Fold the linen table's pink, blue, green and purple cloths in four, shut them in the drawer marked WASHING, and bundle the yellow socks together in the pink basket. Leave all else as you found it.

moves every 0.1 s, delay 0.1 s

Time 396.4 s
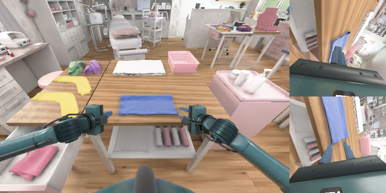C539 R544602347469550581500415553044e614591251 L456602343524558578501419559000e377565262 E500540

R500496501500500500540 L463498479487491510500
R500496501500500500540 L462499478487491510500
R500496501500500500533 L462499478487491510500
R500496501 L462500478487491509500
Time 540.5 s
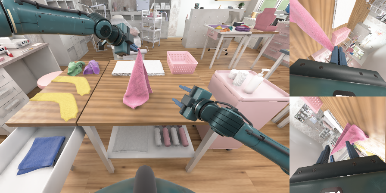C539 R535573348465529589463583459050e618579265 L488546397544555570500422562002e419504299 E500540

R507499500501492485500 L496520507499498501500
R507499500501492486500 L496521508
R507499500501493485500 L496523509498499500500
R506500500500494486500 L495524510498499501500
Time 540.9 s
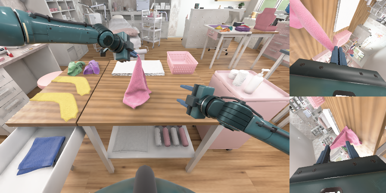C539 R538573347462536586487589457050e623570265 L486555400543557571499422563002e421509302 E500540

R507501501496496490500 L495527511498498501500
R507502502492499495500 L494529512499498501500e508515508
R506503504490501498500 L493531513499498502500
R505503506490502499500 L492531514499498502500
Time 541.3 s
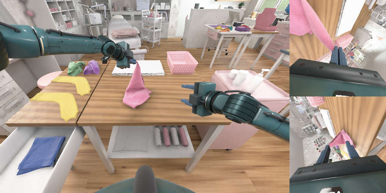C539 R541574348464546581500587451050e624566268 L484567405540559570499424565002e423516306 E500540

R505504507491502499500 L492531513499498501500
R504505507492502499500 L492530513499498501500
R504505507492501500500 L492529513
R504505508492501500500 L492530513499498502500
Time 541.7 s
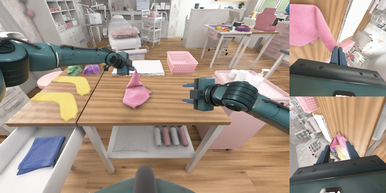C539 R542576351467557575500580440050e622564272 L481580411537561570499425566002e426528309 E500540

R504505508492501499500 L492531513
R503505507493501499500 L493530513500498501500
R502504506494501499500 L493524511
R502503503496501500500 L495515507500499501500
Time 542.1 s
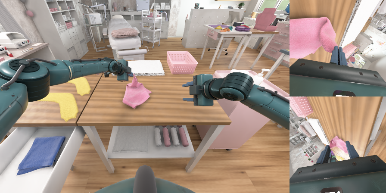C539 R544578354468565569501573431050e620564275 L478593416534562570499426567002e430540311 E500540

R501501501 L497508503
hold
hold
hold
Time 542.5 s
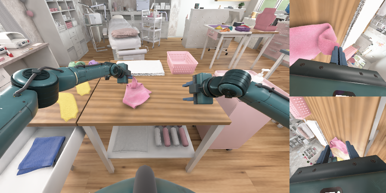C539 R544578355469567567500571430050e620564276 L477596417534563570499425567002e431542311 E500540

hold
R500500501501500500485 L502494498500501499500e499492501
R500500502502499501500 L503489495e494486499
R501500502504498502500 L504482492500502499500e490482498
R501499502505497502500 L505480489500502499500
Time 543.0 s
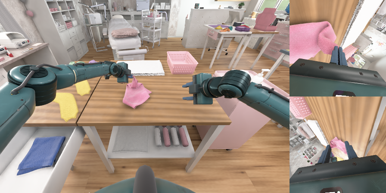C539 R544578355467565569500572431036e621564274 L477593416535562570499425567002e429537311 E500540

R500499503505497502500 L506478489501502498500
R500499503505497502500 L506478488501503498500
R500500503506497502500 L505478489501503498500
R500500503506497503500 L505477489501503498500
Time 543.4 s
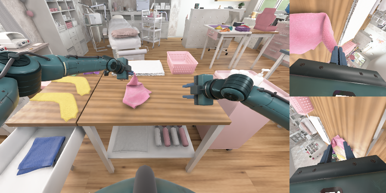C539 R544578356462559572501577437035e623565271 L480583411539560570500424565002e424528309 E500540

R500500503505497504500 L505477489501502498500
R501500503503498504500 L505477489501502499500
R500500503501499506500 L504477489501502499500e494480494
R500500503499499507500 L504478489
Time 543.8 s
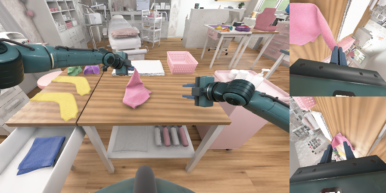C539 R544578358457552574498581442035e624565268 L482573407542558570500423564002e421520306 E500540

R500501503498499508500 L503477490501501499500
R500501502497500508500 L503477490501501499500
R500500502497500508500 L503477489501501499500
R500500502498500508500 L504477489501501499500
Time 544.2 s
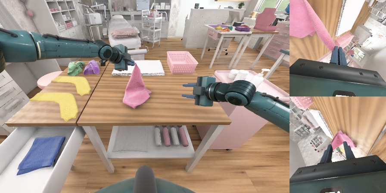C539 R544578359450549571489578439035e625565267 L483564402544556570500422563002e418513303 E500540

R500500503498500508500 L503477490501501499500
R500500503498500508500 L502477490501502499500e495485492
R499500503498500508500 L503477490e496485491
R500500502497500508500 L503477490501501499500
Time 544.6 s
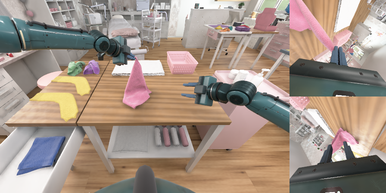C539 R544578360445545570480574436035e625566266 L484554398546554570500421561002e416506299 E500540

R500500502497500508500 L503478490501501499500
R500500503497500508500 L502477490502501499500
R500501503498500509500 L502477490502501499500
R500500503498500510500 L503477490502502499500
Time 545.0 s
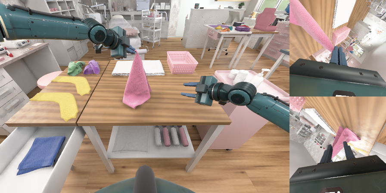C539 R544578361439541568471568433035e625566266 L485544393548552571499420559002e414502296 E500540

R501500503497500511500 L503477491
R500500504495500512500 L502477492501502499500e496491492
R499500504494499512500 L502479492e497491493
R498500504494498511500 L502480493502501499500e497493494
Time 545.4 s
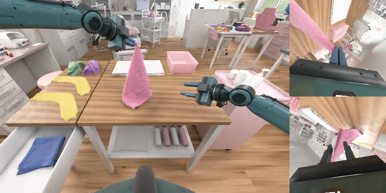C539 R544578363433535565461558429035e624567266 L486534390550550571500418558002e412498293 E500540

R498501504494498511500 L502481493
R498501503493498511500 L502482493501501500500
R498501503493497511500 L502482493501501500500
R497501504493497510500 L502483494501501499500
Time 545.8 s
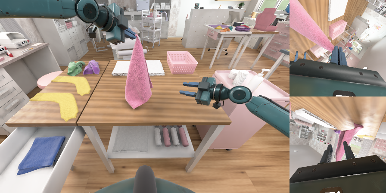C539 R544578364425529560455544422035e622571267 L487526387551548571500417556002e411496290 E500540

R496501504493498511500 L502484495
R496501504493498511500 L502485495501501499500
R496501504493498511500 L502485495
R495501504493498511500 L501487496501501500500
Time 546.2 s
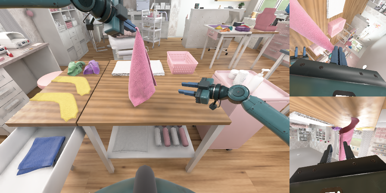C539 R542578366419523554452528417035e618576269 L488520384553547571500417555002e410495289 E500540

R494502503493498510500 L501488497501501500500
R494502503493498510500 L501489497501501499500e500495496
R494501504494498511500 L501491497e500495496
R495501504494498511500 L501493498501501500500
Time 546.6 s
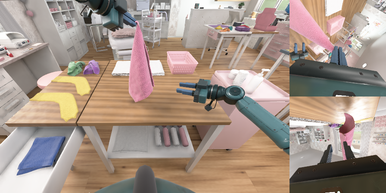C539 R540579368414516549452511413035e613581271 L489514383554545571500416554002e410493287 E500540

R496501503495499508500 L500496499
R497501502496499505500 L500497500501500499500
R498500501498499503500
hold
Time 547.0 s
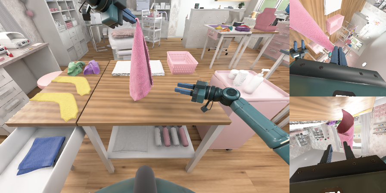C539 R538579369412510547453500412035e611583272 L489513383554544571499415553002e409493287 E500540

R500500500
hold
hold
hold
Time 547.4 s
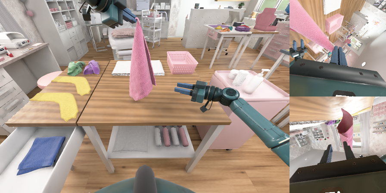C539 R538579369412509546453500412035e611583272 L489513383554544571499415553002e409493287 E500540

hold
hold
hold
hold
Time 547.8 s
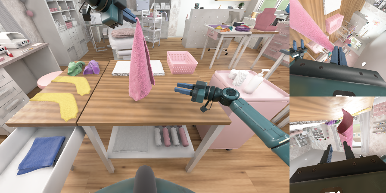C539 R538579369412509546453500412035e611583272 L489513383554544571499415553002e409493287 E500540

hold
hold
hold
hold
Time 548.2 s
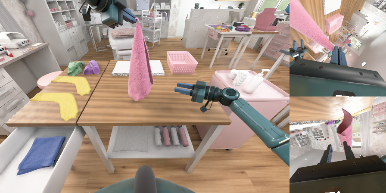C539 R538579369412509546453500412035e611583272 L489513383554544571499415553002e409493287 E500540

hold
hold
hold
hold
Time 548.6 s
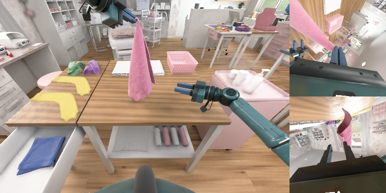C539 R538579369412509546453500412035e611583272 L489513383554544571499415553002e409493287 E500540

hold
hold
hold
hold
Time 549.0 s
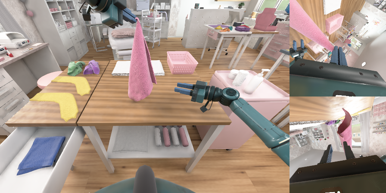C539 R538579369412509546453500412035e611583272 L489513383554544571499415553002e409493287 E500540

hold
hold
hold
hold
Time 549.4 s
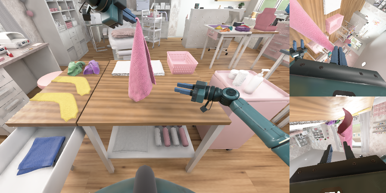C539 R538579369412509546453500412035e611583272 L489513383554544571499415553002e409493287 E500540

hold
hold
hold
hold
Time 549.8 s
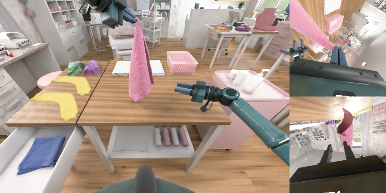C539 R538579369412509546453500412035e611583272 L489513383554544571499415553002e409493287 E500540

hold
hold
hold
hold
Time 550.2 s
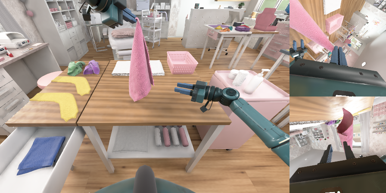C539 R538579369412509546453500412035e611583272 L489513383554544571499415553002e409493287 E500540

hold
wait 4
R499500499500501500491
R497500496500504500500e507497494
R495500491500507500500
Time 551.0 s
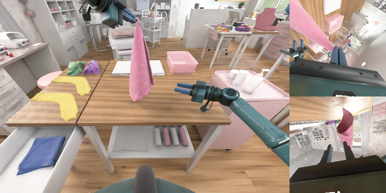C539 R538579369413509548452500412027e612583271 L489513383554544571499415553002e409494287 E500540

R492499487501510501500
R490499486501513501500
R491499489501512501500
R491498492502509501500
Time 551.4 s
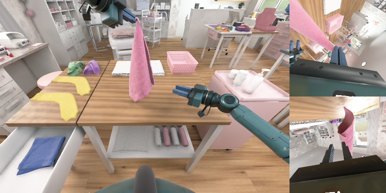C539 R534579363421508561439500421026e618579265 L489513383554544571499415553002e409493287 E500540

R490498494501507501500e515469508
R491496494501506501500
R492496495501506501500
R496499496501506501500e507457518
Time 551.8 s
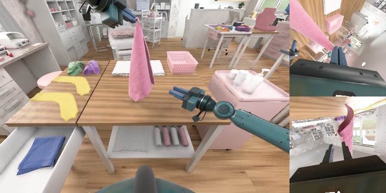C539 R530578360428505569431500428026e623563271 L489513383554544571499415553002e409493287 E500540

R500501498501507500500e503469513
R499501497500506500500
R495501497500507501500
R490500498501510501500
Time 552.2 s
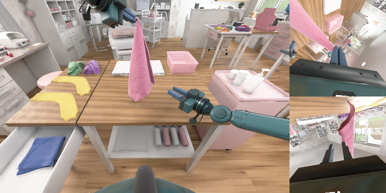C539 R529578359435504576424500435026e624555275 L489513383554544571499415553002e409493287 E500540

R487499499501513501500
R485499501501514500500
R485498502501515500500
R485498504501515500500
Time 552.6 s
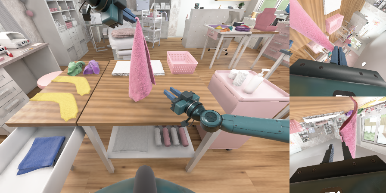C539 R524578359450503587413500450026e617556284 L489513383554544571499415553002e409493287 E500540

R485498505501515500500
R484498508502515501500
R485498509502514501500
R488498508501511500500
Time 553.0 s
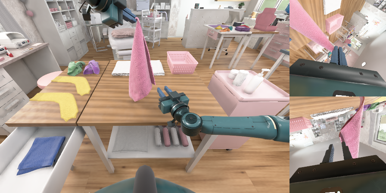C539 R517577362470501595405500470026e604561294 L489513383554544571499415553002e409493287 E500540

R492499505500507500500
hold
hold
hold
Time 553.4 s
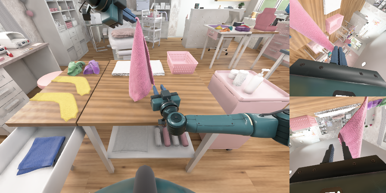C539 R515576363479501598402500479026e599563297 L489513383554544571499415553002e409493287 E500540

hold
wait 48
R501500501501501498500
R503500501501501496500e500495502
R503500502502500493500
